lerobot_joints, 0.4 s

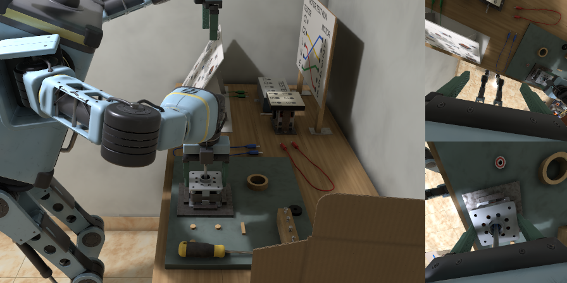R joints 118 62 -107 121 85 -77 -22, 417 -290 81, 0 0 -100, 99 -15 0, 83. L joints 129 13 -71 80 -77 114 -108, 482 46 375, 0 0 -100, 0 -100 0, 110. Torso joints 436. Base. Camera 233 -1248 734, 18 86 -48, 98 -19 3
{"right_j1.pos": 118.2, "right_j2.pos": 61.9, "right_j3.pos": -107.4, "right_j4.pos": 120.9, "right_j5.pos": 85.0, "right_j6.pos": -77.3, "right_j7.pos": -22.0, "right_grip.pos": 75, "left_j1.pos": 129.1, "left_j2.pos": 13.4, "left_j3.pos": -70.8, "left_j4.pos": 80.4, "left_j5.pos": -77.5, "left_j6.pos": 114.4, "left_j7.pos": -107.6, "left_grip.pos": 100, "t1.pos": 435.9, "forward.pos": 0.0, "left.pos": 0.0, "turn_left.pos": 0.0}

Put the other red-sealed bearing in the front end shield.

{"right_j1.pos": 118.7, "right_j2.pos": 62.1, "right_j3.pos": -107.0, "right_j4.pos": 121.1, "right_j5.pos": 85.6, "right_j6.pos": -77.9, "right_j7.pos": -22.0, "right_grip.pos": 87, "left_j1.pos": 129.1, "left_j2.pos": 13.4, "left_j3.pos": -70.8, "left_j4.pos": 80.4, "left_j5.pos": -77.5, "left_j6.pos": 114.4, "left_j7.pos": -107.6, "left_grip.pos": 100, "t1.pos": 435.9, "forward.pos": 0.0, "left.pos": 0.0, "turn_left.pos": 0.0}
